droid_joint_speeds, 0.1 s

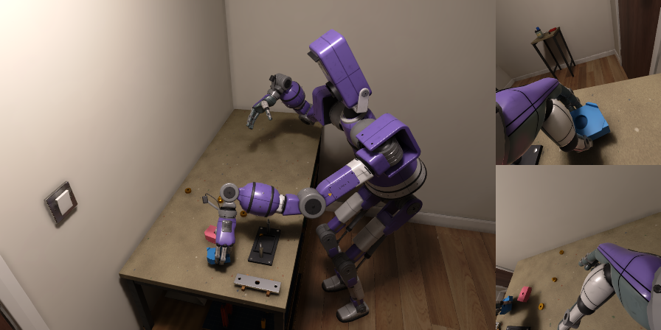R joints 23 55 49 137 -93 92 -86, 393 -296 267, 30 81 -51, 73 -54 -42, 96, tips 15 -12 123, 21 106 124, 4 106 125, -13 107 122. L joints 85 5 -25 56 -15 -99 95, 691 227 45, 21 -3 -98, -15 -99 -1, 49, tips 15 -13 125, 23 -77 125, 7 -77 125, -10 -40 59. Torso joints 375. Base. Camera 744 1070 975, -17 -81 -56, -97 24 -5

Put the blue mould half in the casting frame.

[0.00, 0.00, 0.00, -0.01, 0.00, 0.00, -0.01, 0.00, 0.000, 0.000, 0.000, 0.000, 0.000, 0.000, 0.000, 0.000, 0.000, 0.000, 0.000, 0.000, -0.39, 0.30, -0.19, 1.16, 0.03, -0.19, -0.58, 0.64, 0.000, 0.000, 0.000, 0.000, 0.000, 0.000, 0.000, 0.000, 0.000, 0.000, 0.000, 0.000, 0.000, 0.000, 0.000, 0.00]
